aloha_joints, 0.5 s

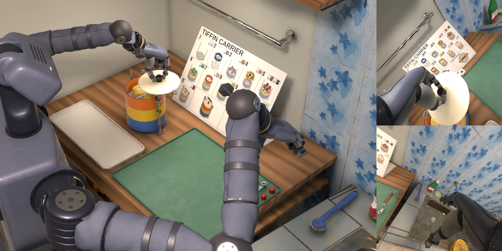R joints 84 46 -53 104 -117 99 -134, 569 -227 392, 0 0 -100, 100 0 0, 96, tips 15 -12 123, 21 106 124, 4 106 125, -13 107 122, -28 104 102. L joints 63 75 -57 103 68 -62 27, 565 405 245, 5 0 -100, -100 4 -5, 9, tips 15 -29 124, 16 -61 125, 6 -45 63, -10 -43 56, -22 -42 51. Torso joints 710. Base. Camera -93 -1064 1332, 36 69 -63, 88 -47 -1
[1.098, 1.304, -0.995, 1.793, 1.184, -1.081, 0.463, 0.09, 0.015, -0.029, 0.124, 0.016, -0.061, 0.125, 0.006, -0.045, 0.063, -0.010, -0.043, 0.056, -0.022, -0.042, 0.051, 1.472, 0.808, -0.928, 1.819, -2.034, 1.733, -2.333, 1.00, 0.015, -0.012, 0.123, 0.021, 0.106, 0.124, 0.004, 0.106, 0.125, -0.013, 0.107, 0.122, -0.028, 0.104, 0.102, 0.710, 0.000, 0.000, 0.000]

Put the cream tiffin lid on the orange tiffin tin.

[1.007, 1.439, -0.978, 1.621, 1.503, -0.922, -0.008, 0.00, 0.017, -0.044, 0.120, 0.018, -0.047, 0.121, 0.006, -0.045, 0.062, -0.011, -0.043, 0.055, -0.021, -0.042, 0.051, 1.471, 0.810, -0.928, 1.819, -2.034, 1.732, -2.334, 1.00, 0.015, -0.012, 0.123, 0.021, 0.106, 0.124, 0.004, 0.106, 0.125, -0.013, 0.107, 0.122, -0.028, 0.104, 0.102, 0.711, 0.000, 0.000, 0.000]
